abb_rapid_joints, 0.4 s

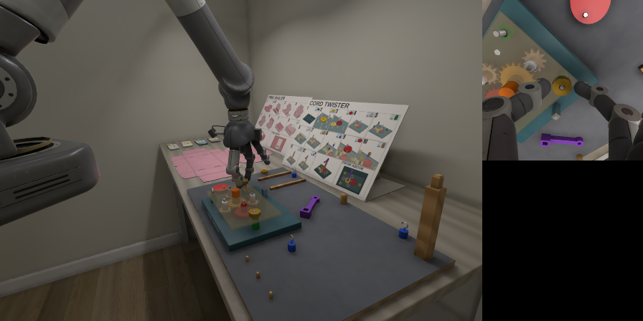R joints 11 36 -11 115 4 35 -45, 517 -168 88, 0 0 -100, 100 9 0, 31, tips 0 -28 176, 30 124 157, 0 26 178, -30 124 158. Torso joints 804. Base. Camera -63 -547 374, 79 52 -32, 53 -85 -8
MoveAbsJ [10.9,35.5,-11.0,114.8,3.5,35.5,-45.2], vmax, fine, tool0;
g_MoveTo 31.1;
Set_thumb [0.0,-28.2,175.5];
Set_index [30.3,124.4,157.2];
Set_middle [0.0,26.2,177.9];
Set_ring [-30.3,124.0,157.5];
Set_torso [804.5];
Set_base [0.0,0.0,0.0];

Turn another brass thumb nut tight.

MoveAbsJ [21.3,35.2,1.3,114.4,-10.5,35.6,-80.8], vmax, fine, tool0;
g_MoveTo 31.4;
Set_thumb [0.0,-27.9,175.4];
Set_index [30.3,124.1,157.7];
Set_middle [0.0,26.4,177.8];
Set_ring [-30.3,124.4,157.1];
Set_base [-0.1,0.0,0.0];
